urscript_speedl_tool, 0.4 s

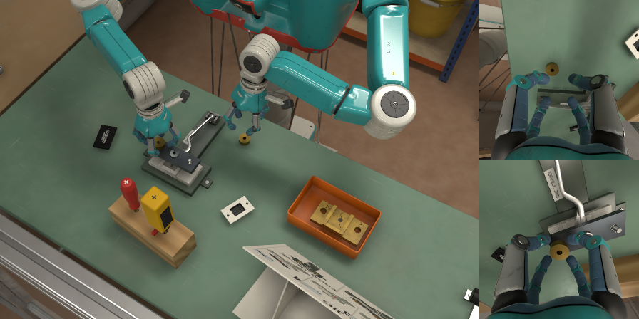R -208 1049 726, 0 100 0, -13 0 -99, 39, tips 0 -26 123, 26 0 123, 0 26 123, -26 0 123. L -5 1041 775, -16 98 -9, 43 -1 -90, 43, tips 0 28 123, 28 0 123, 0 -28 123, -28 0 123. Base. Camera 1130, -1 84 54, 100 2 0

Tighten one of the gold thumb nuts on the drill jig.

speedl(in_tool([0.000, -0.001, -0.001, -0.01, -0.01, -2.22]), a=5) # right
rq_move(176) # right
set_thumb([0.000, 0.000, 0.000]) # right
set_index([0.000, 0.000, 0.000]) # right
set_middle([0.000, 0.000, 0.000]) # right
set_ring([0.000, 0.000, 0.000]) # right
speedl(in_tool([0.015, -0.008, 0.053, 0.02, 0.40, 0.07]), a=5) # left
rq_move(167) # left
set_thumb([0.000, 0.000, 0.000]) # left
set_index([0.000, 0.000, 0.000]) # left
set_middle([0.000, 0.000, 0.000]) # left
set_ring([0.000, 0.000, 0.000]) # left
set_base([0.000, 0.000, 0.000])
